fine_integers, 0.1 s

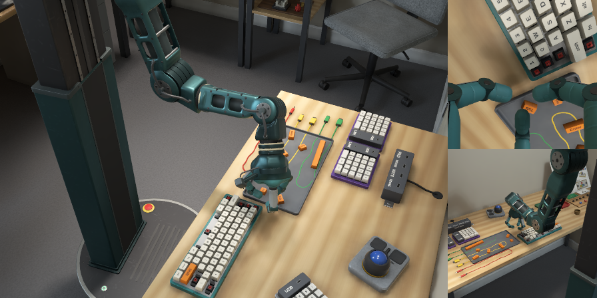R 465 -136 857, -1 -1 -100, -40 92 0, 28, tips 0 -22 136, 19 11 137, -19 11 137. Base. Camera 602 -924 1784, -22 69 -69, 95 30 0
46521,-13575,85738,6377,-30657,79,2766,0,-2210,13639,1917,1107,13671,-1918,1108,13666,0,0,0

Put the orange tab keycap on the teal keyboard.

48462,-9773,85279,7698,-30434,-52,2752,0,-2224,13643,1953,1097,13683,-1953,1097,13679,-10,0,-4
